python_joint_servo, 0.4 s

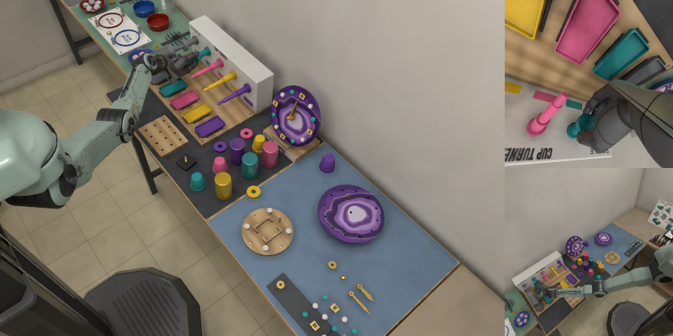R joints -47 51 36 -38 -38 -104, 772 538 114, 100 5 1, -1 42 -91, 36, tips 21 28 148, 31 82 149, 7 83 149, -13 51 67. Torso joints 604. Base. Camera 132 -614 1210, 36 44 -82, 78 -63 1
arm.servo_j([-0.817, 0.882, 0.629, -0.656, -0.667, -1.819])
arm.gripper.move(0.036)
arm.move_thumb(0.021, 0.028, 0.148)
arm.move_index(0.031, 0.082, 0.149)
arm.move_middle(0.007, 0.083, 0.149)
arm.move_ring(-0.013, 0.051, 0.067)
torso.move(0.604)
base.move(0.000, 0.000, 0.000)

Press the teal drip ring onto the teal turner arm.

arm.servo_j([-0.819, 0.870, 0.651, -0.662, -0.672, -1.817])
arm.gripper.move(0.037)
arm.move_thumb(0.021, 0.027, 0.148)
arm.move_index(0.030, 0.083, 0.149)
arm.move_middle(0.007, 0.085, 0.149)
base.move(0.000, 0.000, 0.001)
